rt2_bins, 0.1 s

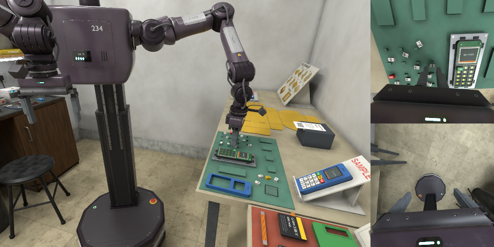R 370 -61 1058, 0 0 -100, 0 -100 0, 110. L 263 549 882, 0 0 -100, 84 -54 0, 20. Base. Camera 947 222 1276, -90 15 -40, 16 99 2

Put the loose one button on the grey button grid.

0 128 128 128 128 128 128 0 128 128 125 128 128 128 208 128 128 128
